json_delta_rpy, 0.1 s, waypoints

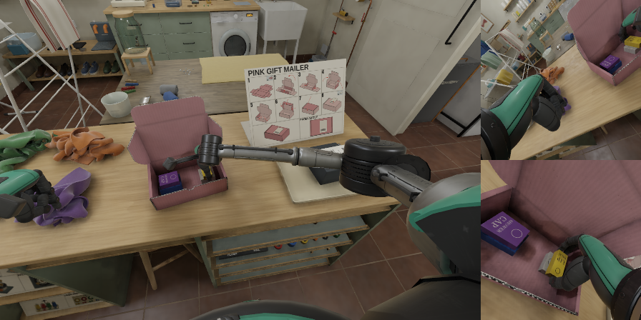R 544 -63 47, 4 -5 -100, 100 3 4, 56, tips 15 10 124, 24 81 125, 6 81 126, -10 43 56, -22 42 51. L 420 271 195, 14 -3 -99, -98 15 -14, 0, tips 21 -44 80, 17 -47 124, 6 -44 75, -10 -40 66, -23 -39 60. Base. Head -19 46. Camera 88 -26 573, 64 -23 -73, -32 -95 1

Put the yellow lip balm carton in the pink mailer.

{"right": {"position": {"x": 0.1, "y": 0.4, "z": 0.8}, "rotation": {"roll": 0.0, "pitch": 0.0, "yaw": 0.7}, "grip": 0.63, "thumb": {"thumb_x": -0.1, "thumb_y": -0.8, "thumb_z": 0.0}, "index": {"index_x": 0.0, "index_y": 3.2, "index_z": -0.1}, "middle": {"middle_x": 0.0, "middle_y": 3.2, "middle_z": 0.0}, "ring": {"ring_x": -0.6, "ring_y": -0.6, "ring_z": -0.5}, "little": {"little_x": 0.7, "little_y": -0.9, "little_z": 0.6}}, "left": {"position": {"x": 0.5, "y": 0.4, "z": -0.2}, "thumb": {"thumb_x": 0.0, "thumb_y": 0.5, "thumb_z": 0.1}, "index": {"index_x": -0.3, "index_y": -1.4, "index_z": 0.9}, "middle": {"middle_x": 0.0, "middle_y": 0.0, "middle_z": -0.1}, "ring": {"ring_x": 0.1, "ring_y": 0.0, "ring_z": 0.4}, "little": {"little_x": 0.0, "little_y": -0.1, "little_z": 0.7}}, "base": {"forward": -0.2, "left": 0.1, "turn_left": 0.0}, "head": {"pan": 0.1, "tilt": 0.0}}
